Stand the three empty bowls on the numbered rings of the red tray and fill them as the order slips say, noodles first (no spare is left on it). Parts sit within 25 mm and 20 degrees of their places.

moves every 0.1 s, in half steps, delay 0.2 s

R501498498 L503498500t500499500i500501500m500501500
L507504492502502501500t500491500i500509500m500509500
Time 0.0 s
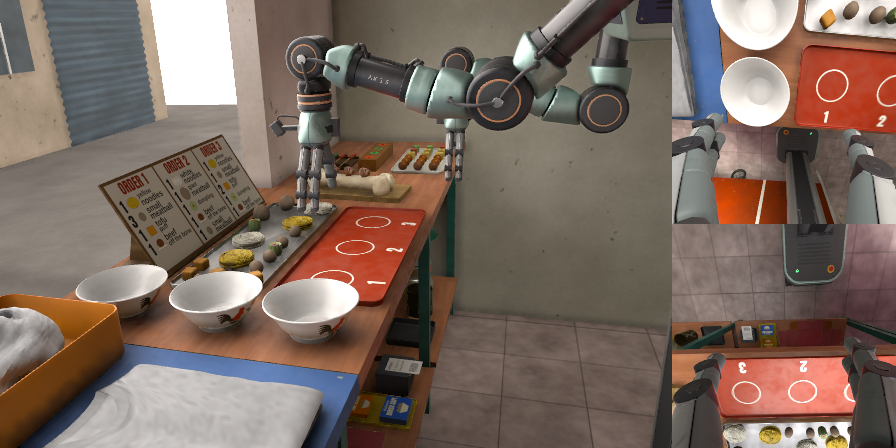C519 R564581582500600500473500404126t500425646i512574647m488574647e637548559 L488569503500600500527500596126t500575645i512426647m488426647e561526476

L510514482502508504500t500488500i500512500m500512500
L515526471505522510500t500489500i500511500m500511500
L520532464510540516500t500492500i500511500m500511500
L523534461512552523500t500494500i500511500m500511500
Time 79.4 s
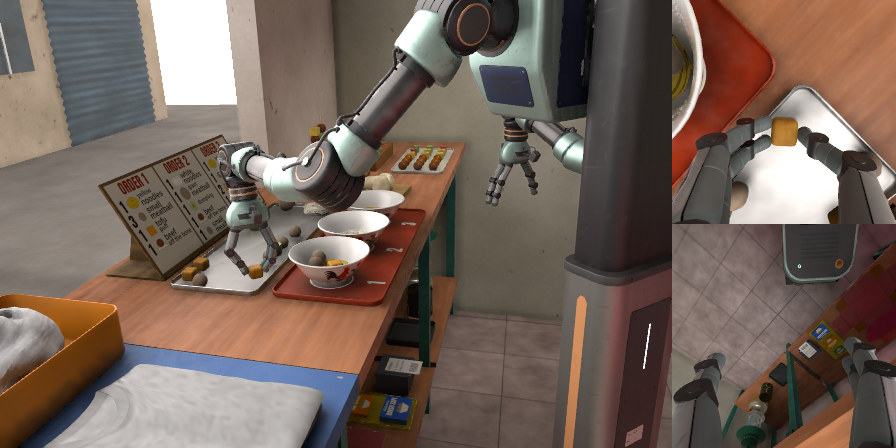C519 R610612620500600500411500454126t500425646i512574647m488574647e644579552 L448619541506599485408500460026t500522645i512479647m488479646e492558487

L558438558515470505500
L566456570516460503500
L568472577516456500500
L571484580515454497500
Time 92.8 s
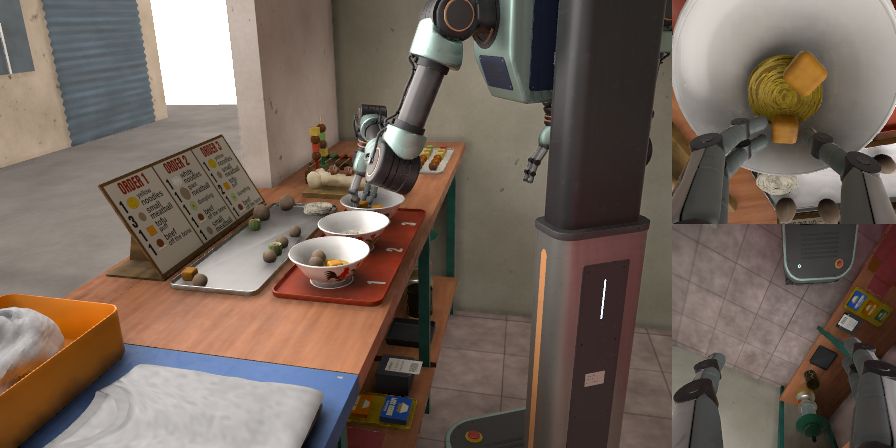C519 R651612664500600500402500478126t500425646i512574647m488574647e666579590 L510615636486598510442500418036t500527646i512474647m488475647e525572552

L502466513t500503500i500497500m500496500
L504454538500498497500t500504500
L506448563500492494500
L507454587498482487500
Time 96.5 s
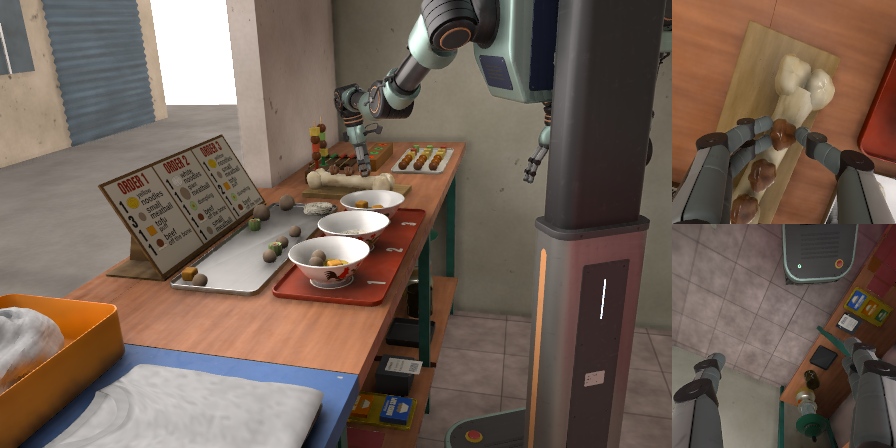C519 R651612664500600500402500478126t500425646i512574647m488574647e666579589 L515609696517598499493500400022t500520645i512480646m488480646e531545621

Lt500493497m500506498
hold
Lt500493498
L501496496i500507498
L500486494
L502476491
L504466480
L506462466500498500500
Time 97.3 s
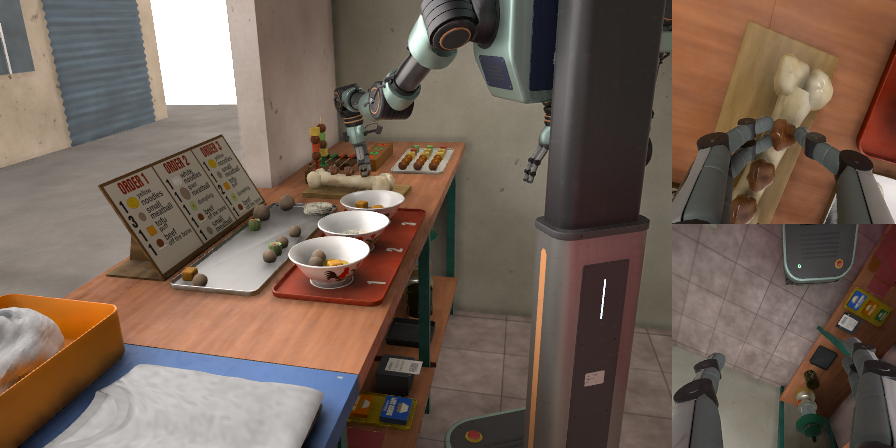C519 R651612664500600500402500478126t500425646i512574647m488574647e666579589 L515609696517598499493500400021t500519645i512481646m488481646e531546621

L509466444500492500500
L511476425500484500500
L516486408499476502500
L516494398499470502500
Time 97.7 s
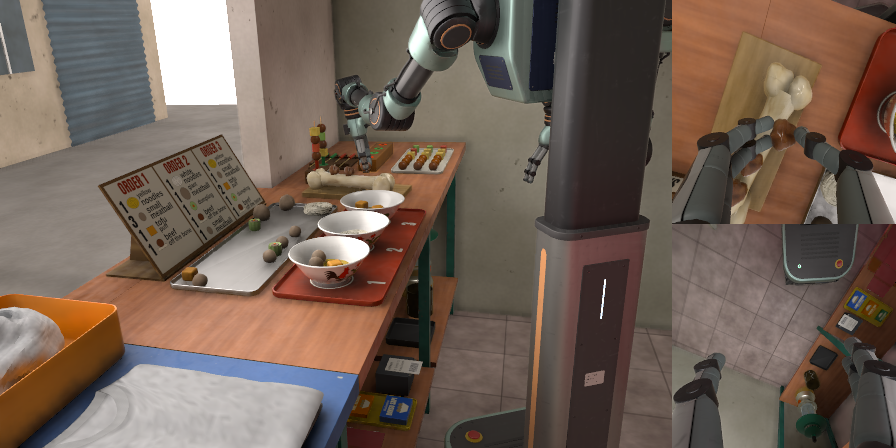C519 R651612664500600500402500478126t500425646i512574647m488574647e666579589 L516602689517599499496500400021t500519645i512481646m488481646e530554614

L519502395500468500500
L519506392498466499500
L517506391498466499500
L517508391501464498500
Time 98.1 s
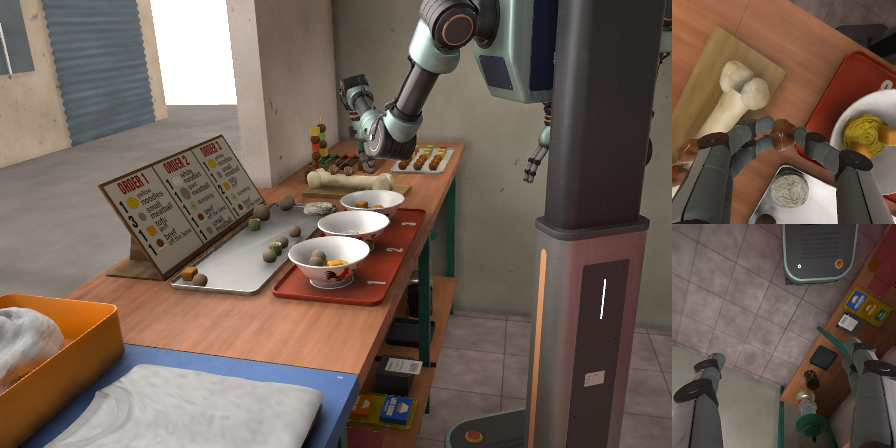C519 R651612664500600500402500478126t500425646i512574647m488574647e666579590 L519601668516599503517500401021t500519645i512481646m488481646e528567593

L518514397501466498500
L517522404500470497500
L513534421498478499500
L510542443498488499500
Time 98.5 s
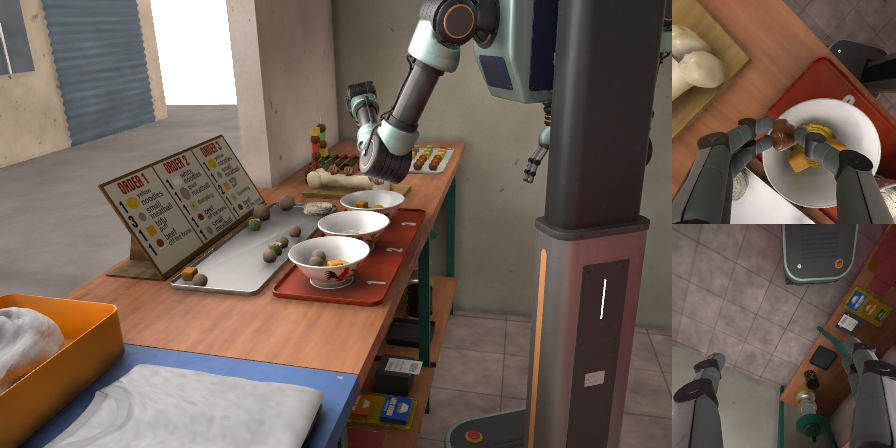C519 R651612664500600500402500478126t500425646i512574647m488574647e666579590 L523603646515599508541501409021t500519645i512481646m488481646e522571567

L509544462
L504542477t500494498i500505499m500505499
L502534489t500498500i500502500m500502500
L502522494t500501500i500499500m500499500
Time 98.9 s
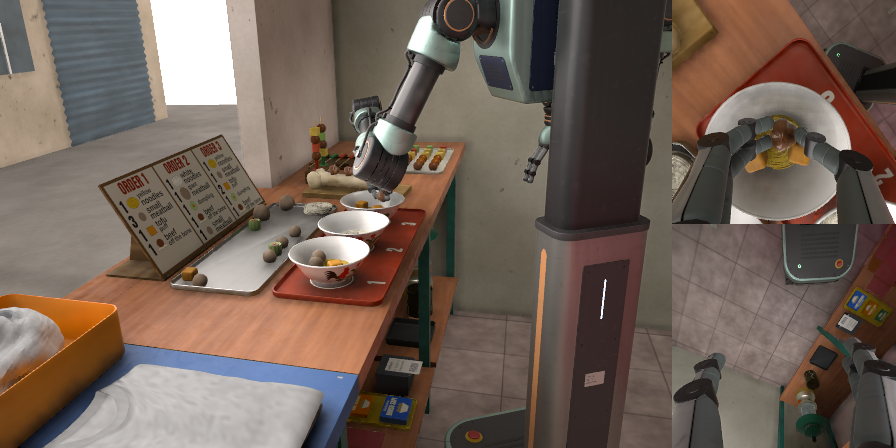C519 R651612664500600500402500478126t500425646i512574647m488574647e666579590 L525611633515599508551500414021t500519645i512481646m488481646e519569550

L503510497t500502500i500498500m500498500
Lt500503500i500497500m500497500
Lt500504500i500496500m500496500
Lt500504500i500496500
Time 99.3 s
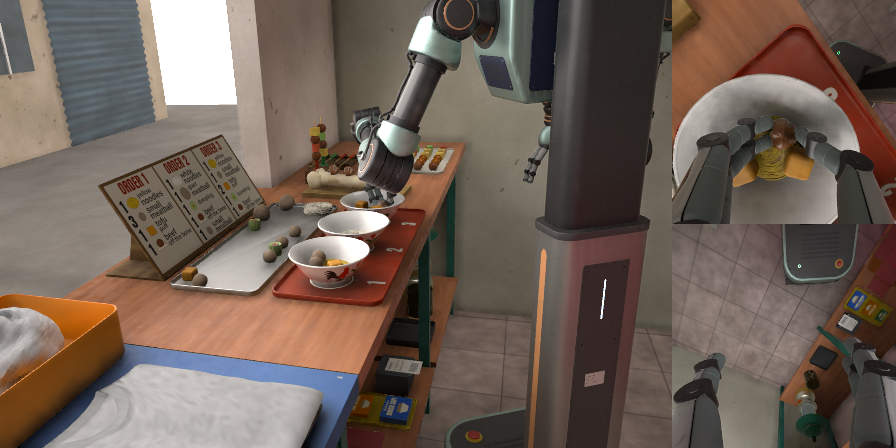C519 R651612664500600500402500478126t500425646i512574647m488574647e666579590 L525617631515599508551500414024t500521646i512480647m488480646e521570548

Lt500503500m500497500
Li500498500
L501496498
L500482500
L498466506t500503500i500497500m500497500
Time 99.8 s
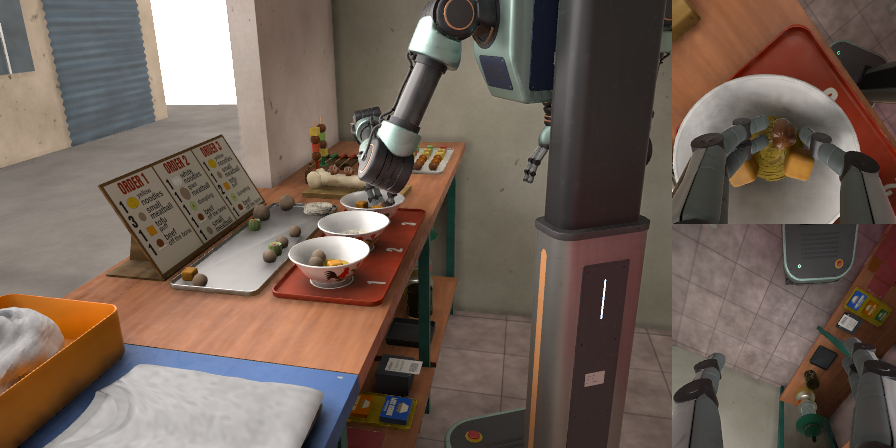C519 R651612664500600500402500478126t500425646i512574647m488574647e666579590 L525617631515599508550500414033t500526646i512475647m488475646e521570548

L489446525502502501500t500505500i500495500m500495500
L480434548502506504500
L468440570504518511500
L464458585506530518500
